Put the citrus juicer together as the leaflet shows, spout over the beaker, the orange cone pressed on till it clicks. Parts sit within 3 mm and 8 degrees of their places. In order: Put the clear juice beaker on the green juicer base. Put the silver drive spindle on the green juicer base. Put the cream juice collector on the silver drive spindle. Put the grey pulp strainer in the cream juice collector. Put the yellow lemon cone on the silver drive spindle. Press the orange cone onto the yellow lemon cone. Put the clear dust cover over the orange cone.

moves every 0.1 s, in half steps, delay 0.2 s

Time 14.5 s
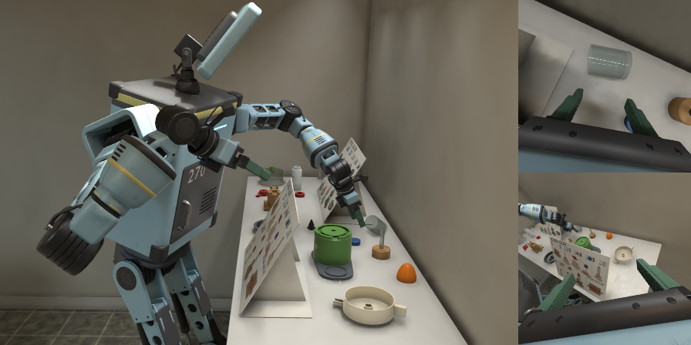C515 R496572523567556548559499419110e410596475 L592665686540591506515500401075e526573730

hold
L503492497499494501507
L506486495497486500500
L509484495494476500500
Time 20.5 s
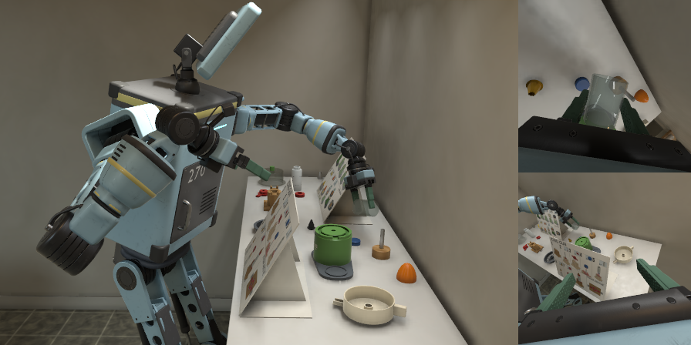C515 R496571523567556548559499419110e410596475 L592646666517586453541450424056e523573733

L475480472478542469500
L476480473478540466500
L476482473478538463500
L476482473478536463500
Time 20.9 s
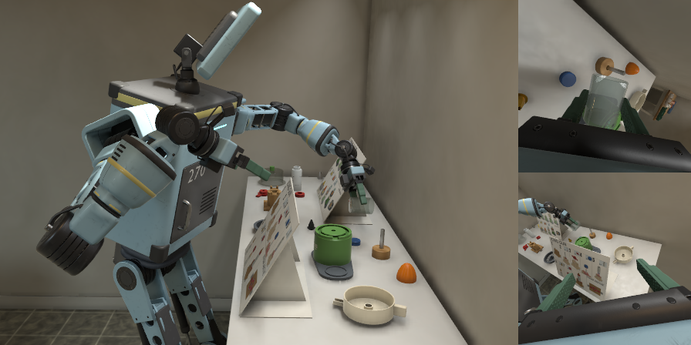C515 R496572523567556548559499419110e409596475 L587641659517573434503432427056e518574737

L475480472478534461500
L475480474478532458500
L475480474478530458500
L473480473477528456500
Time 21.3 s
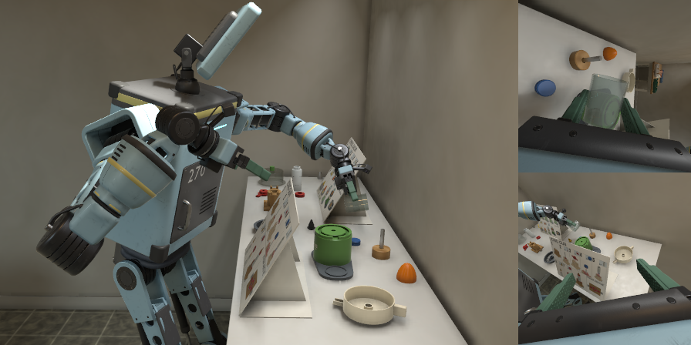C515 R496572523567556548559499419110e410596475 L581637654517555418465426443056e515575739

L473480473477526453500
L476482473479522452500
L476484473477520451500
L473488473475518450500e506514495
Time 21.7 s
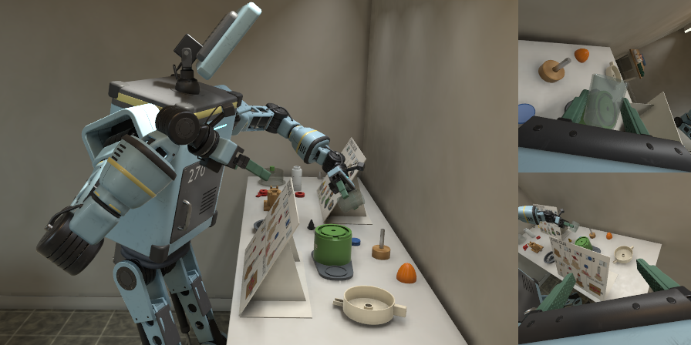C515 R496572523567556548559499419110e410595475 L576633648515535408432436464056e513577740

L475490472475516450500
L478490472476512449500
L476494473476508449500
L476500473476506449500
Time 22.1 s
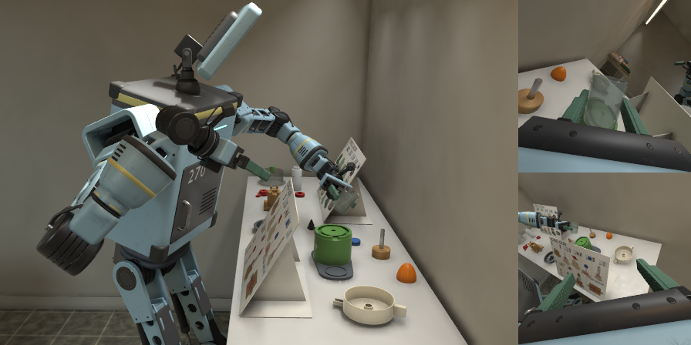C515 R496572523567556548559499419110e410596475 L570631642512512401409462484056e515581738

L475504472476504452500
L475512469478500461500
L475520466482500471500
L479522470488500484500
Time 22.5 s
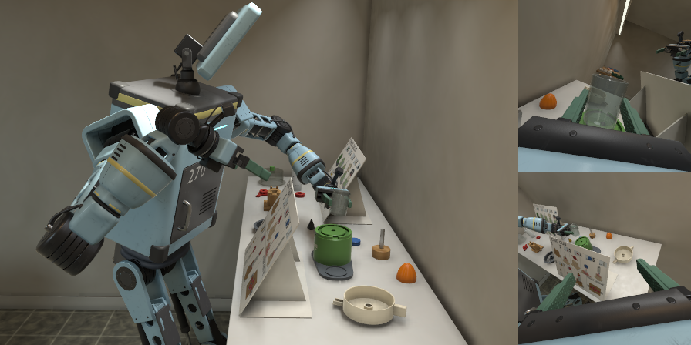C515 R496572523567556548559499419110e410596475 L564632635510490401401493491056e516591734

L484520476
L490516485
L494512490
L496508493
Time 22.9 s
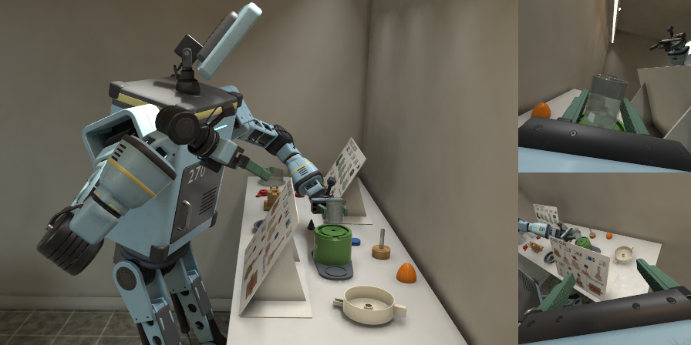C515 R496572523567556548559499419110e410596475 L561636630509484402400499491056e517597731

hold
L499502499
hold
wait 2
L500502500
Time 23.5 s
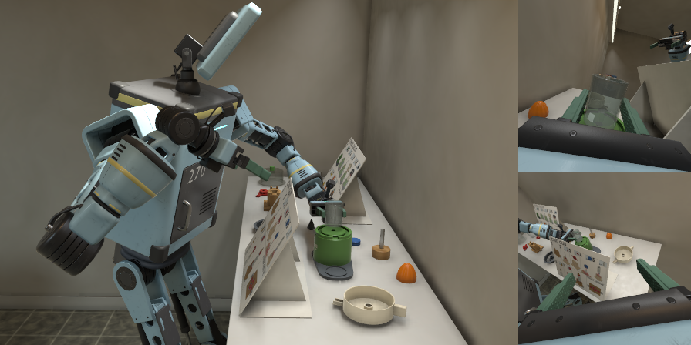C515 R496572523567556548559499419110e410596475 L560637629509485402400499491056e517598730

L500506497
L498508494497500500500
L497510497
L499510499
L499510499
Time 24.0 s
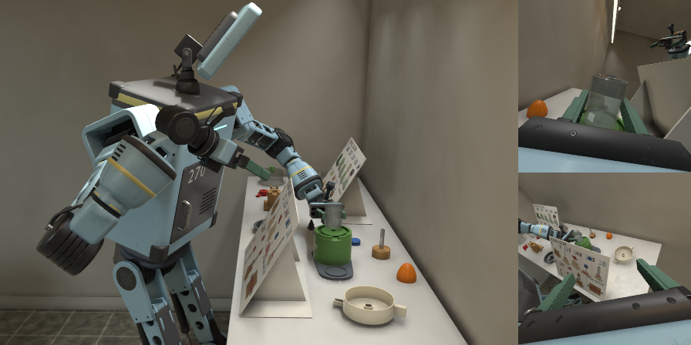C515 R496572523567556548559499419110e410596475 L560639628509483402400499491056e517600729

L500512500
L500512500
L500512500
L500500500
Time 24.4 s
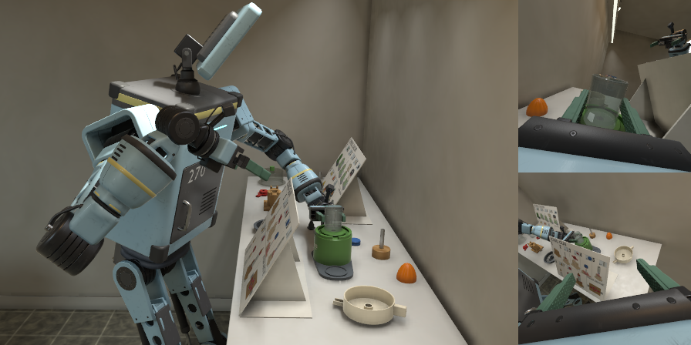C515 R496571523567556548559499419110e410595475 L560641628508483402400499492056e517601728

hold
hold
hold
hold
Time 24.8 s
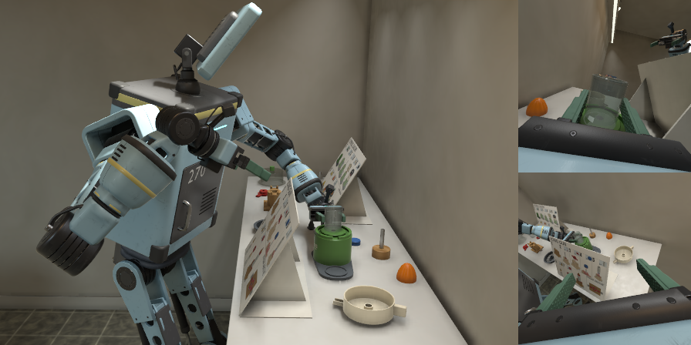C515 R496572523567556548559499419110e410596475 L560641628508483402400499492056e517601728

hold
L500500500500500500524
hold
hold
hold
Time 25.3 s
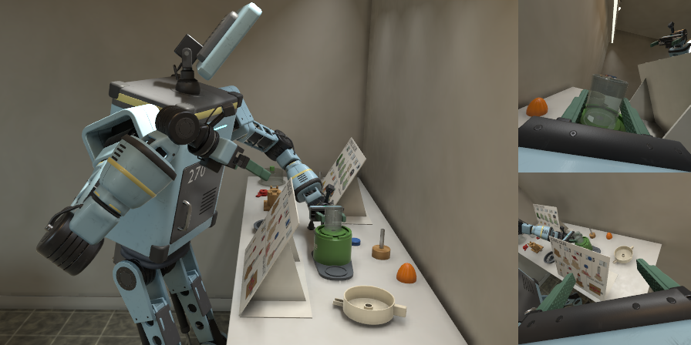C515 R496571523567556548559499419110e410596475 L560641628509483402400499491072e517601729

L500500500503502500500
L500500500510504502500
L500498500517506501500
L499498499525508501500
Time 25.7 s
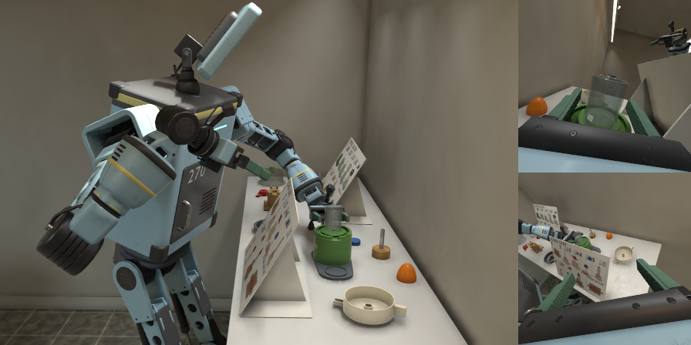C515 R496572523567556548559499419110e410596475 L560641628507487401400499493080e518600729

L499498499531510502500
L499498499535510501500
L500498500535508501500
L500498500535506501500
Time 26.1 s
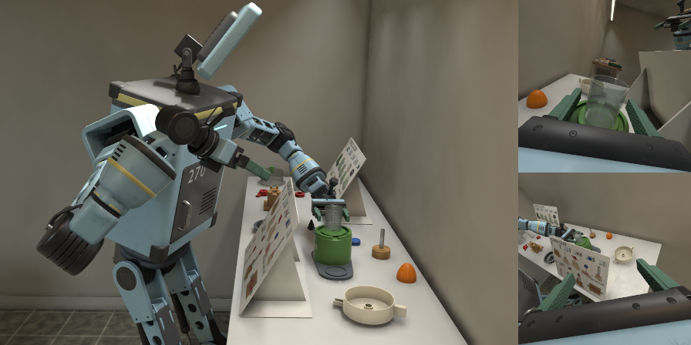C515 R496572523567556548559499419110e410596475 L559640628501509400400499499080e519592732

L500500500535506501500
L500498500536506498500
L499498501536504498500
L499498501537502499500
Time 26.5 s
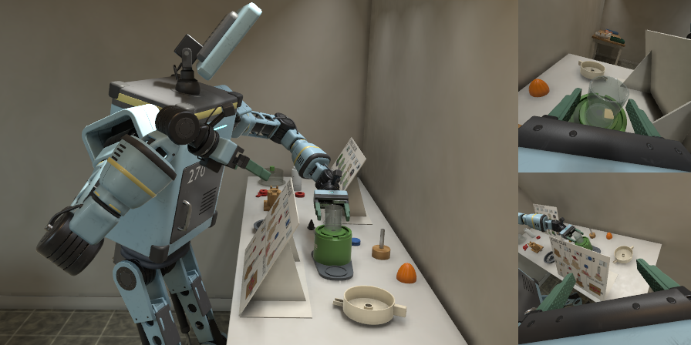C515 R496572523567556548559499419110e410596475 L560640628497535406400500504080e521583733

L500498500535500501500
L501498501534498499500
L501500501537498499500e521462487
L501500501537496499500
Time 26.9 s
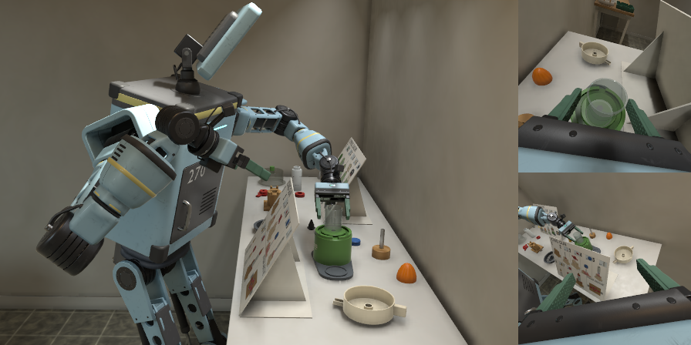C515 R496572523567556548559499419110e410596475 L560639628497558418400500503080e523576732

L501498501537494499500
L500498503535494501500
L503498503535492501500
L503498503534490502500
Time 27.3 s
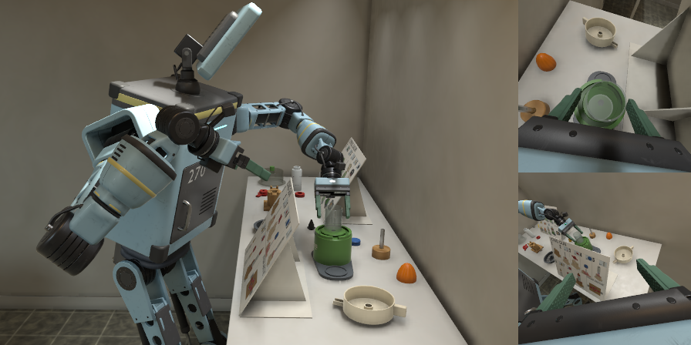C515 R496572523567556548559499419110e410595475 L560639628500578437400500500080e528569728

L501498501530490500500
L501498501523492501500
L501498501517494501500
hold
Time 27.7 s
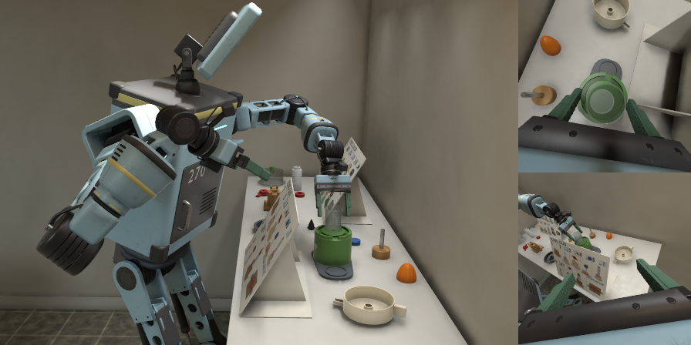C515 R496572523567556548559499419110e410596475 L560638629503589455400500493080e533565722

L499500501503500500500
L499500501503500500500
hold
hold
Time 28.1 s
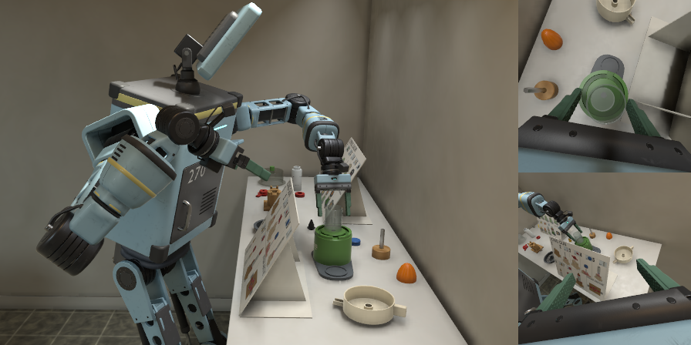C515 R496572523567556548559499419110e410596475 L561638629504591460400501492080e535564721

hold
L500500500499500501460
L500500500499500501460
L500500500500500500460
L500500500500500500460
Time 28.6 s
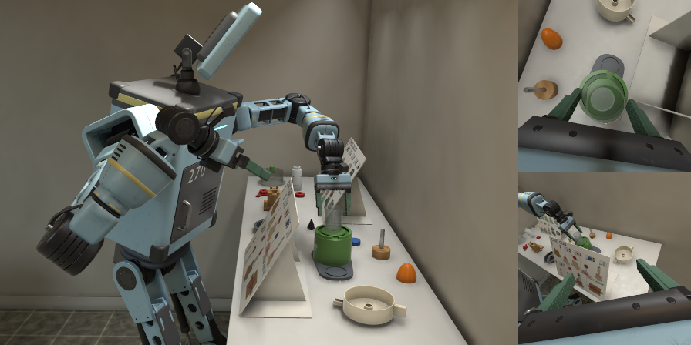C515 R496572523567556548559499419110e410596475 L561638629503591459400500492074e535564721

L500500500500500500490
L500500500500500500490
L500496497500500500490
L499486496
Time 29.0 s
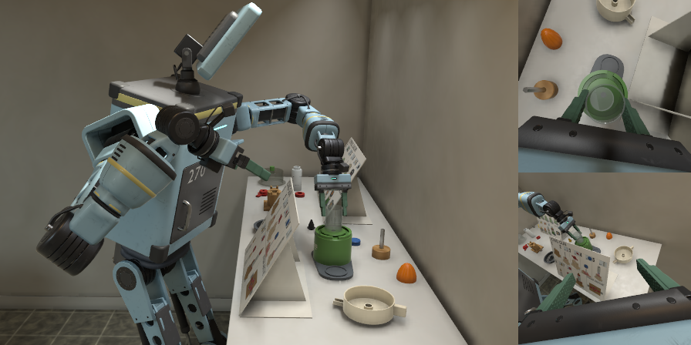C515 R496572523567556548559499419110e410596475 L561638629503591459400500492057e535564721

L500474482e508482488
L498468453500498500500
L499470426500496500500
L500484409500496500500
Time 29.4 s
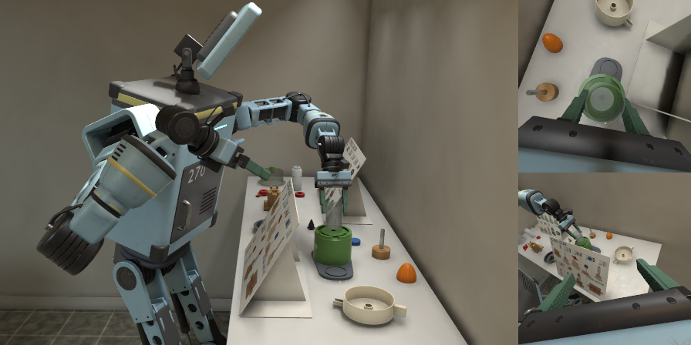C515 R496571523567556548559499419110e410595475 L560633624504591459400500491057e537561717

L501500408500494500500
L499520415500494500500e539498417
L498542435499496499500e529510431
L500570467499496499500e518530457
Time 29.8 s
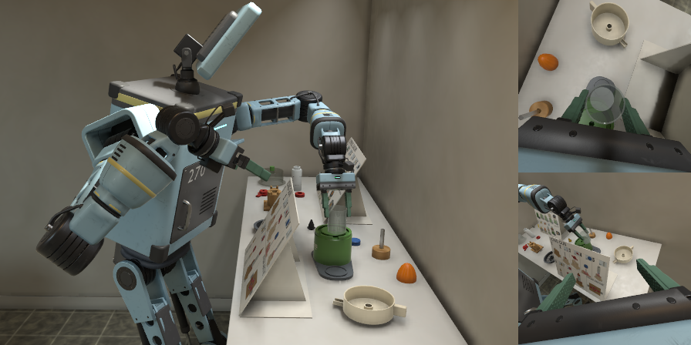C515 R496572523567556548559499419110e410595475 L560633604505591460401500487057e546560699

L502584493e508540479
L500580503e503540489
L500564503e503534492
L499548501e502526493
